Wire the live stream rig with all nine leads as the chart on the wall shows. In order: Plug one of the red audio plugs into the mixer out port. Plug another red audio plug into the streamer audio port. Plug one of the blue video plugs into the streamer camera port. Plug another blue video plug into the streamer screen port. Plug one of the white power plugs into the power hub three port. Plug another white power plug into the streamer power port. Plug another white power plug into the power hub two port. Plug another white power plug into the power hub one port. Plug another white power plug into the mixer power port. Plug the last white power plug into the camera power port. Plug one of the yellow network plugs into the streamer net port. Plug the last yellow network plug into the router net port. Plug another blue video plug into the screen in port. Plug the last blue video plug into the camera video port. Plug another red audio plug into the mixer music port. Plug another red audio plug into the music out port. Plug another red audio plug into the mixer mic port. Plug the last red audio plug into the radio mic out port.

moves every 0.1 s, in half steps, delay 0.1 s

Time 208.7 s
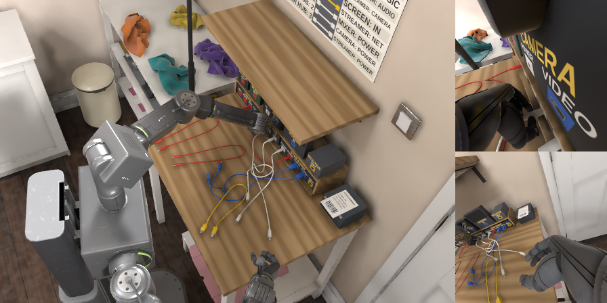C551 R533799392460547579589540521023t512522605i520557605m505557606r492534556l482533550e494760286 L550840548546589505549480415000t512470590i515452592m505462553r491464547l482465543e471771515

hold
hold
L504500500
L501500497t505480487i505521484m500500499
L498500496t505484491i504517488
L496500495t504488493i503514491
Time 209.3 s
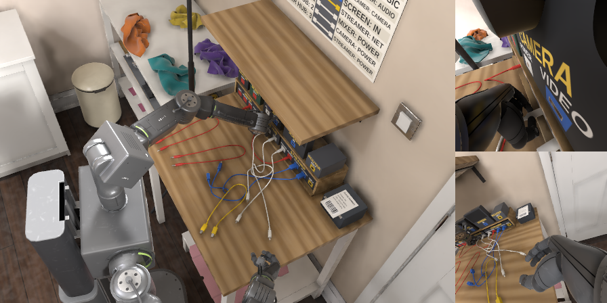C551 R533799392460547579589540521023t512522605i520557605m505557606r492534556l482533550e494760286 L550840548546588506549480415000t513470590i515453592m505462552r491464547l482465543e471771515

L496498495t503490495i502512493
L496498495t502491496i502510494
L496498495t501492496i501509495
Lt501493497
L498498496t500493497i500508495
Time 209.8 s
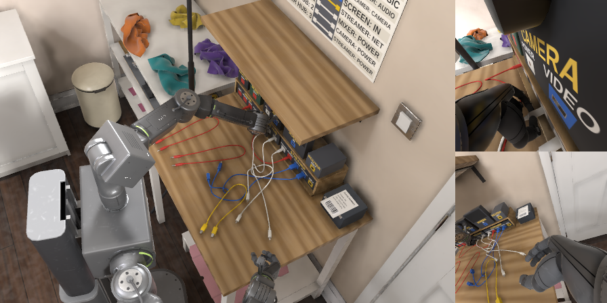C551 R533799392460547579589541521023t512522605i520557605m505557606r492534556l482533550e494760286 L549840547546588505548480415001t514471590i515452592m505462552r491464547l482465543e470771516

Lt500494497i502508496
hold
Li501507496
Lt500496498i501505497
Lt500499499i500502499
Lt500501500i501500500
Lt500501500i500499500
Lt500502500i500498500
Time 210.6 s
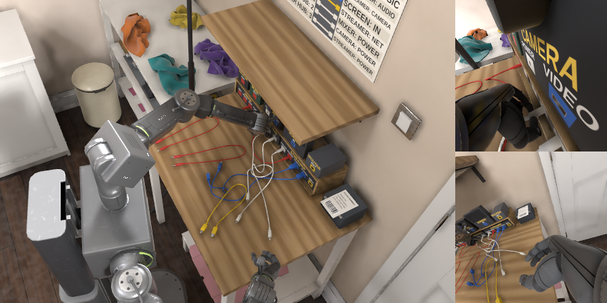C551 R533799392460547579589540521023t512522605i520557605m505557606r492534556l482533550e493760286 L549840547546588505548480415004t515473590i516450593m505462552r491464547l482465543e470771516

Lt500503500
Lt499506500i499493499m500500502r500501501l500500501
Lt500503500m500501505r500502503l500501503
Li499496499m500500506r500501505
Lm500500505r500501503l501501504
Li499501500m500500505r500500502l500500503
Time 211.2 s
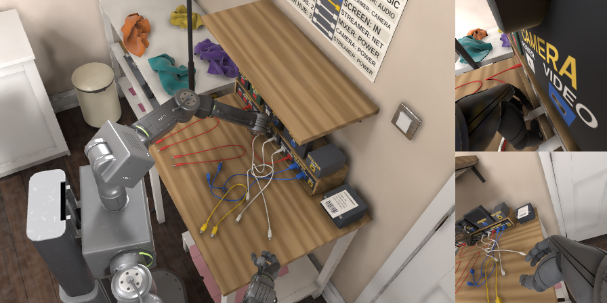C551 R533799392460547579589541521023t512522605i520557605m505557606r492534556l482533550e493760286 L549840547546588505548480415011t515477590i515444592m505463557r492466551l482466546e470771516

L495492498m500501504r500500502
L488484497
L475468493r500500502l500500501
L460454489r500500502
L442440477e438458538
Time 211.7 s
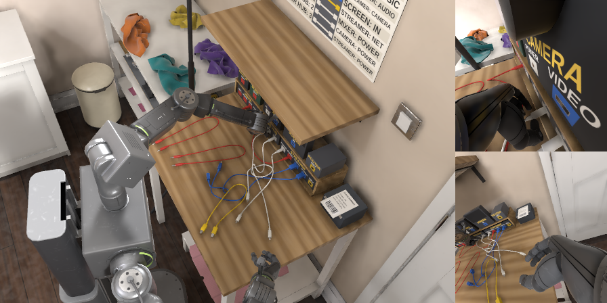C551 R533799392460547579589541521023t512522605i520557605m505557606r492534556l482533550e493760286 L547838546547588505548480415010t515477590i514445592m505464562r492466553l481466549e466769518

L426430469r500500502
L415428460e420452541
Re504500500 L414432457e421450534
Re504500500 L424446461e438454523
L441462469e456468515
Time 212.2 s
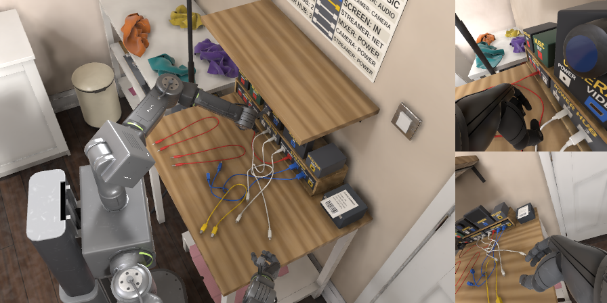C551 R533799392460547579589541521023t512522605i520557605m505557606r492534556l482533550e494760286 L533825540547588506548480415010t515477590i514445592m505464562r492466556l481466549e451759526

L463478479
hold
hold
hold
hold
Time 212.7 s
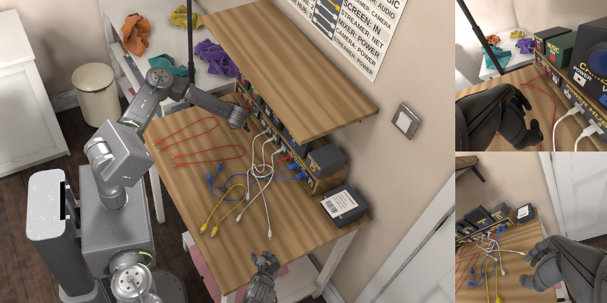C551 R533799392460547579589541521023t512522605i520557605m505557606r492534556l482533550e494760286 L527821537547588505548480415010t515477590i514445592m505464562r492466556l481466549e447757527

L496500491500508500500t500501500i500499500
L496500480500518500500
L496502460503534501500i500499500
L495504443504550500500
L494506426506564499500
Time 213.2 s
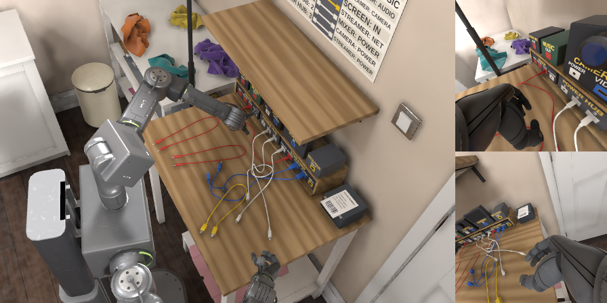C551 R533799392460547579589541521023t512522605i520557605m505557606r492534556l482533550e494760286 L527822532546589500535481408011t515478590i514444592m505464562r492466556l481466549e445757527

L495508417506572498500
L494508411506578498500
L495508408506580498500
Re503502501 L494508407506580498500e471502504
L494510407505580496500e475500502
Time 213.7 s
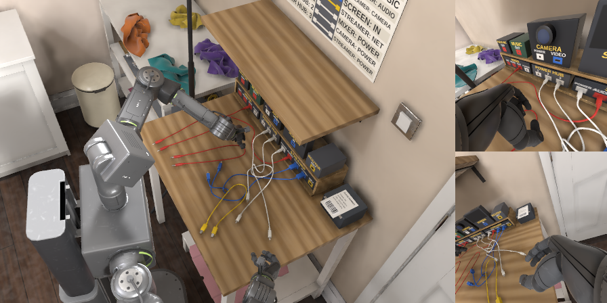C551 R533799392460547579589541521023t512522605i520557605m505557606r492534556l482533550e494760286 L526824515542589481486485402012t515478590i514444592m505464562r492466556l481466549e438759529

L494508407504582494500
L495508408504582494500
L494508407502582495500
L495508408502580495500
L494508407501580493500
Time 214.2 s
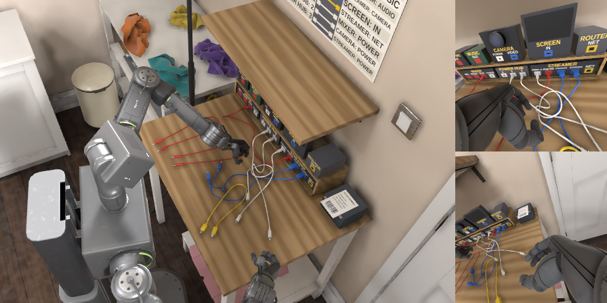C551 R533799392460547579589541521023t512522605i520557605m505557606r492534556l482533550e493761286 L525826496529588463437489423012t515478590i514443592m505464562r492466556l481466549e435760529

L494508407501580493500
L494508407501580493500
L495508408499580494500
L497508408499580492500e539500494
L497508408499580492500e546500491
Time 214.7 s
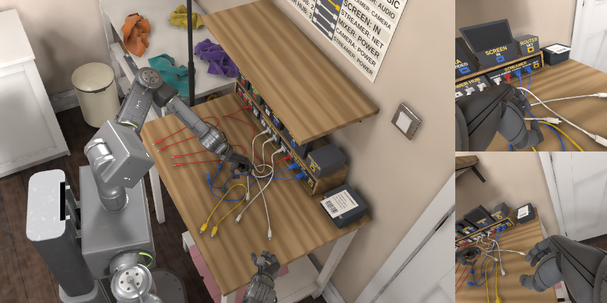C551 R533799392460547579589540521023t512522605i520557605m505557606r492534556l482533550e494761286 L524828478510588454406493466012t515478590i514443592m505464562r492466556l481466549e439760529

L498508405496580491500e557502486
L498508405497580493500e565498483
L499508407494580492500e569506483
L498510409495576493500e569516479
L500520419495568493500
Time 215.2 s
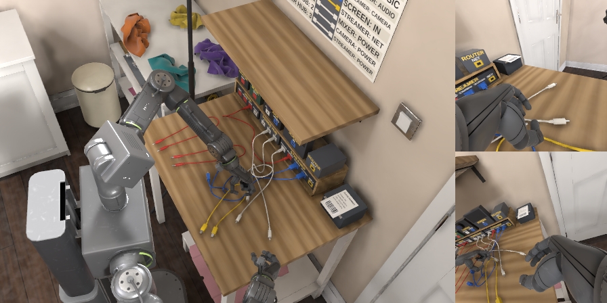C551 R533799392460547579589541521023t512522605i520557605m505557606r492534556l482533550e494761286 L523830460487587453402496520012t515478590i514443592m505464562r492466556l481466549e450761526

L498530431495556493500
L498544451496538495500
L496554471497522497500
L498550486
L498540494
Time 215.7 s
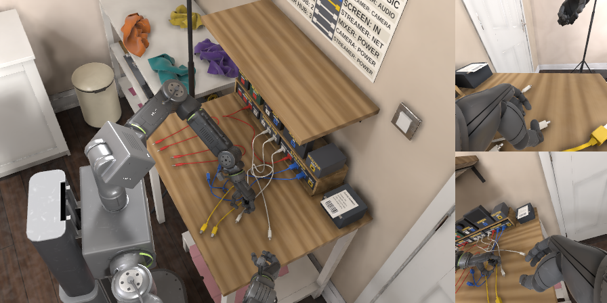C551 R533799392460547579589541521023t512522605i520557605m505557606r492534556l482533550e493761286 L522838450478587456411500545012t515478590i514443592m505464562r492466556l481466549e459768522

L497526499
hold
hold
hold
hold
L500508500500502500500
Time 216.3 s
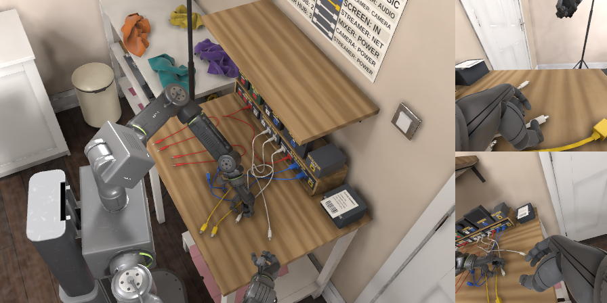C551 R533799392460547579589541521023t512522605i520557605m505557606r492534556l482533550e493761286 L522842450478587456411500545012t515478590i514443592m505464562r492466556l481466549e459770522

L500516500
L498526501
L497532499500502500500
L498530501
L498526501
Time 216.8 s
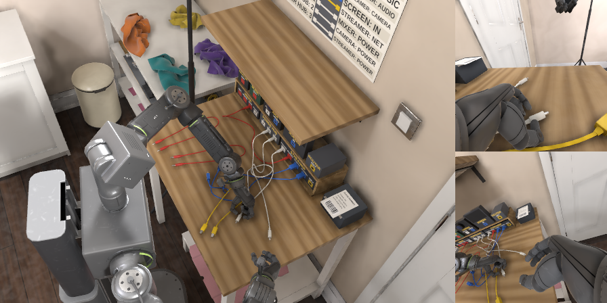C551 R533799392460547579589541521023t512522605i520557605m505557606r492534556l482533550e493761286 L522846450477587456411500546012t515478590i514443592m505464562r492466556l481466549e460774521

hold
hold
hold
hold
Lt499501500i499499500
L497500499t500498500i500502500l501501501
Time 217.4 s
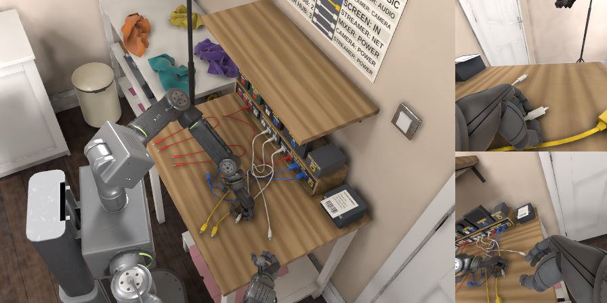C551 R533799392460547579589540521023t512522605i520557605m505557606r492534556l482533550e493761286 L522848450477587456411500546012t515478590i515444591m505464562r492466556l481466549e460775520

Lt499495501i500504501
Lt500496501
Lt500496500i501504500
Li501505500
Li500505500
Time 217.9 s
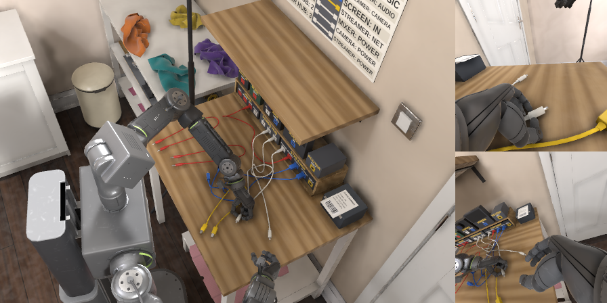C551 R533799392460547579589541521023t512522605i520557605m505557606r492534556l482533550e493761286 L522848450477587456411500546004t515473590i515449591m505464562r492466556l482467550e460775520

Lt499498500i500505500
Lt499501499i500501499
L498500501t500495498i501506497m500500499r500500498l500500499
Lt501491496i502510495m500500497l500500498
Li502509496r500500497
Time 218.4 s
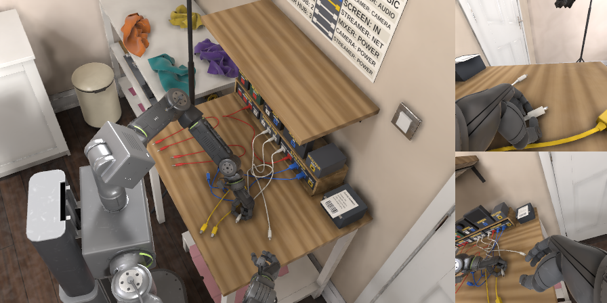C551 R533799392460547579589541521023t512522605i520557605m505557606r492534556l482533550e493761286 L522848450477587456411500546002t515472590i516453591m505464561r492466554l482467549e460775520

Lt500495498i501505498m500500497l501500498
Lm500500497r500500498l501499498
Lr500500498
Lm500500497r500500498l500500498
Lr500500498l500500498
hold
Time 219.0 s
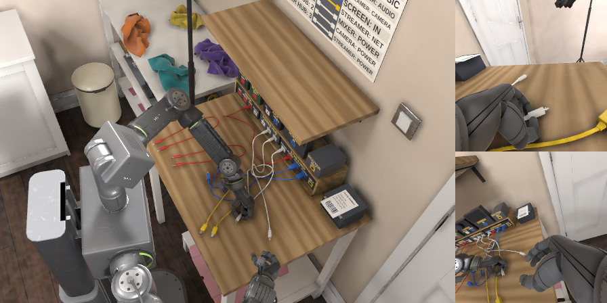C551 R533799392460547579589541521023t512522605i520557605m505557606r492534556l482533550e493761286 L522848450477587456411500546002t515473590i516453591m505464555r492466550l482466545e460775520

Lm500499498r500500498l500500498
L497496499
L497490499
L497476499m500499499r500499499l500499499e503484501
L498462501e500472504
L498440501
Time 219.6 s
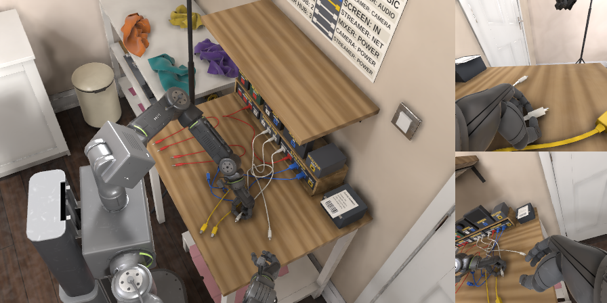C551 R533799392460547579589541521023t512522605i520557605m505557606r492534556l482533550e493761286 L522845450477587456411500546003t515473590i516453591m505462553r492466548l482466543e460773521

L498422505500496500500
L500420515501488502500r500499499l500499500
L499430527502480504500t501494498i501506497
L500452541503470507500t501493497
L501472552504462509500t501492497i501508496r499499499
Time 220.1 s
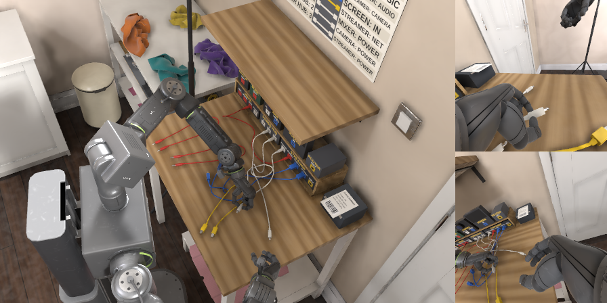C551 R533799392460547579589541521023t512522605i520557605m505557606r492534556l482533550e493761286 L523832454480587455408498538003t515472590i516453591m505462553r492465547l482465543e455764524

L502488560505456511500t501490496i501509495
L502496565505454511500t501494498i501506497
L503498566505452511500t501495498i501505497
L501498567505452511500t501494498i501506497
L501498567505450511500t501492497i502507496
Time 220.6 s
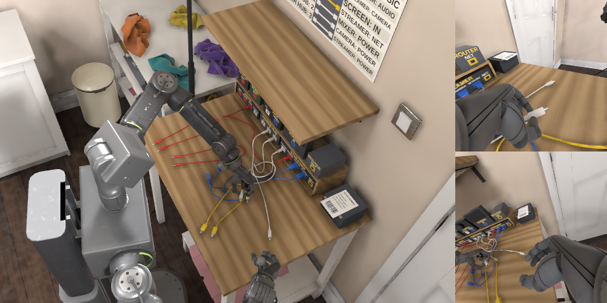C551 R533799392460547579589541521023t512522605i520557605m505557606r492534556l482533550e493761286 L523831466487587452401490508002t515472590i515453591m505462553r491464547l482465543e448760526

L503498566505450511500t501491496i502508495
L503500566503450512500t501490495i502509494
L503500566503452512500t501489495i501510494
L503500566501452513500t501491496i499509495
L501498567500452511500t502492496i499507496
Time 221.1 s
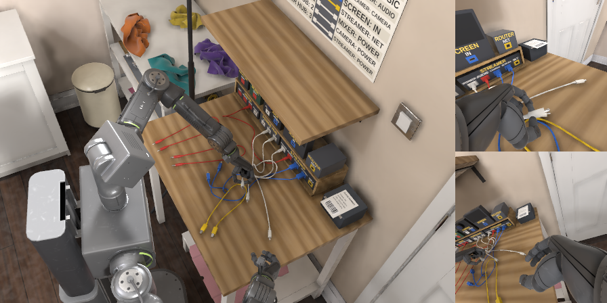C551 R533799392460547579589541521023t512522605i520557605m505557606r492534556l482533550e493761286 L524831479496587451405482475002t514472590i515453591m505462553r491464547l482465543e442760528

L500498565498450512500t502493497i501506497
L500498565498450512500t502496498i501504498
L502500565498450512500
L503500566497452512500
L503500566496452511500t501495498
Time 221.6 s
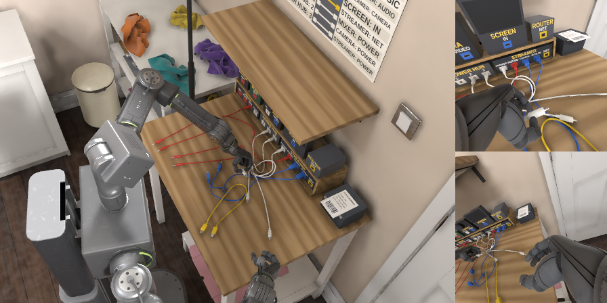C551 R533799392460547579589541521023t512522605i520557605m505557606r492534556l482533550e494761286 L525831492506586450420474446003t515473590i516453591m505462553r491464547l482465543e438761529

L502498565496450511500
L500498565496450511500
L502500565494450511500
L502500565493452509500
L502500565492452508500
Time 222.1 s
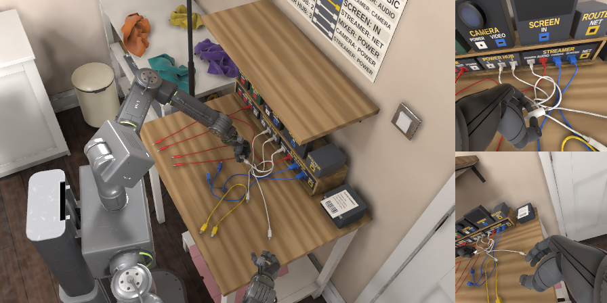C551 R533799392460547579589541521023t512522605i520557605m505557606r492534556l482533550e494761286 L526831505516585450444466424003t515473590i516453591m505462553r491464547l482465543e437761529

L501498563492452508500
L501498563492450508500
L503498562492452508500
L503498562492452508500e511494500
L503498562492452506500e513494501
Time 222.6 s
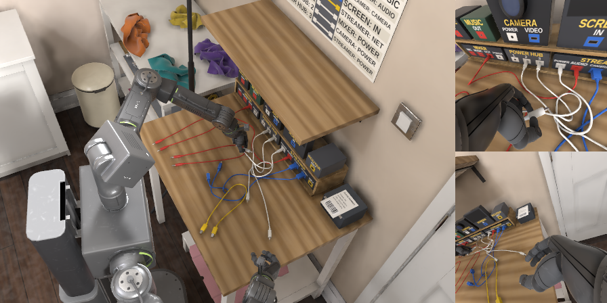C551 R533799392460547579589540521023t512522605i520557605m505557606r492534556l482533550e494761286 L527831518528583452473459413003t515473590i516453591m505462553r491464547l482465543e437761529

L500498561491452504500e511494500
L500498561491452504500e511498500
L500500561491452504500e513500499
L502500560491452504500e515500495
L503500562490452502500t501494498i501505498e517500495
